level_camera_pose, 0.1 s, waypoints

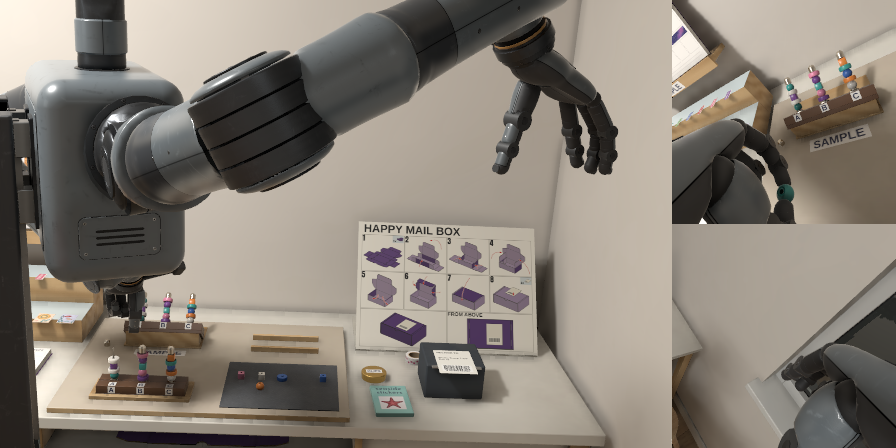R 251 175 893, 0 100 0, 92 0 40, 96, tips 17 -13 122, 29 106 123, 6 107 125, -18 107 121. L -373 658 1428, 1 100 0, 45 -1 -89, 4, tips 17 -31 107, 25 -58 109, 6 -44 66, -13 -41 58. Base. Camera 782, 1 28 96, 100 -5 0
R563544473500600500592500540096t500500500i500500500m500500500r500500500 L407664607501600500545499411004t500500500i500500500m500500500r500500500 B500500500

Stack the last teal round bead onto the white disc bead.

L401664599501600500534499406000t501496499i500504498m500499499r500500499
